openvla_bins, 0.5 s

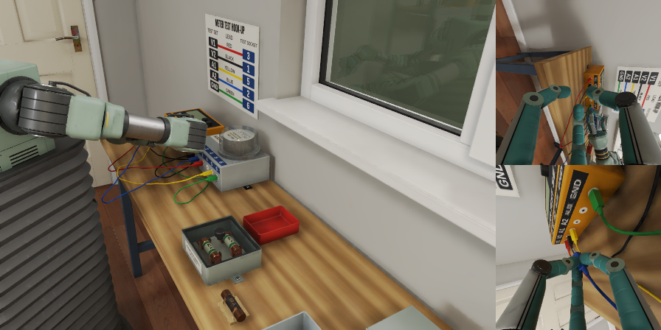R -349 -112 1461, 22 -1 98, -54 83 13, 5, tips 0 -6 144, 12 4 145, -11 4 145. L -657 -208 1558, 82 20 54, 15 -98 13, 28, tips 0 22 146, 19 -11 146, -19 -11 147. Base. Camera 1397, 0 -89 -45

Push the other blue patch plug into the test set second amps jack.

139 129 157 118 188 167 12 128 127 129 128 128 128 128 128 128 128 128 128 128 128 128 50 128 128 128 128 128 128 128 128 128 128 128 128
